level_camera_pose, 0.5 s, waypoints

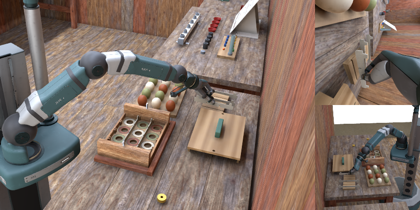R 290 800 1312, 68 68 -25, 35 0 94, 0, tips 15 39 124, 17 52 126, 6 44 70. Base. Camera 858, 3 54 84, 100 -6 0
R573700578568568475535500594000t500500500i500500500m500500500 B500500500

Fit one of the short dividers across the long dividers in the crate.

R572678568567569472539500592000t501509497i502491496m500500495
